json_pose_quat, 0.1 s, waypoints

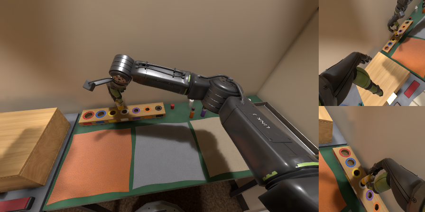R 542 113 109, 1 -1 -100, 87 49 0, 19, tips 15 27 124, 24 61 125, 6 60 125, -10 43 56, -22 42 51. L 319 451 312, -1 0 -100, -94 34 1, 96, tips 15 12 123, 21 -106 124, 4 -106 125, -13 -107 122, -28 -104 102. Base. Head -8 45. Camera 102 -8 493, 70 -10 -71, -14 -99 0
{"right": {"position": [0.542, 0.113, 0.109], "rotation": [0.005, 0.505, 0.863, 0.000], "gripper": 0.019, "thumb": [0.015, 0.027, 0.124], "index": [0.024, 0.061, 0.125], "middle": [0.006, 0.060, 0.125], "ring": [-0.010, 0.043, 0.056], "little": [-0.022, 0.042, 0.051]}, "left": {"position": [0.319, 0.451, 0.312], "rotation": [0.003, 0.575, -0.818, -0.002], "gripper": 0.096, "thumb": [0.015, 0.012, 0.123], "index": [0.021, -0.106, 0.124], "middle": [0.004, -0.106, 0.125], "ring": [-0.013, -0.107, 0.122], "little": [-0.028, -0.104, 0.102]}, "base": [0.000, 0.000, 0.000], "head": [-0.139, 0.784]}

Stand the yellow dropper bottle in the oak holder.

{"right": {"position": [0.545, 0.151, 0.089], "rotation": [0.006, 0.505, 0.863, 0.002], "gripper": 0.004, "thumb": [0.016, 0.041, 0.121], "index": [0.022, 0.054, 0.123], "middle": [0.006, 0.054, 0.123], "little": [-0.021, 0.041, 0.051]}, "left": {"position": [0.318, 0.451, 0.312], "rotation": [0.003, 0.578, -0.816, 0.001]}, "base": [0.001, 0.000, 0.000], "head": [-0.140, 0.772]}
